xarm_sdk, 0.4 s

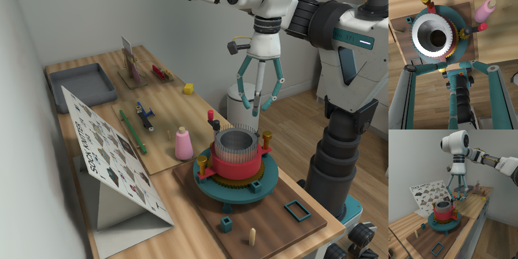R 384 -45 224, 6 0 -100, -71 -70 -4, 34, tips 0 -23 199, 20 11 199, -20 12 200. Base. Camera 863 452 648, -41 -70 -58, -85 53 -5
arm.set_servo_cartesian([383.8, -45.2, 224.1, -177.4, -2.6, -45.4])
arm.set_gripper_position(163)
arm.move_thumb(0.0, -23.1, 199.4)
arm.move_index(20.2, 11.5, 199.4)
arm.move_middle(-20.0, 11.8, 199.6)
base.move(0.0, 0.0, 0.0)

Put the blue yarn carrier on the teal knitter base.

arm.set_servo_cartesian([411.6, -155.8, 203.0, -178.0, -2.2, -31.2])
arm.set_gripper_position(162)
arm.move_thumb(0.0, -22.7, 199.4)
arm.move_index(20.4, 10.9, 199.5)
arm.move_middle(-19.8, 12.2, 199.8)
base.move(-0.1, 0.0, 0.0)
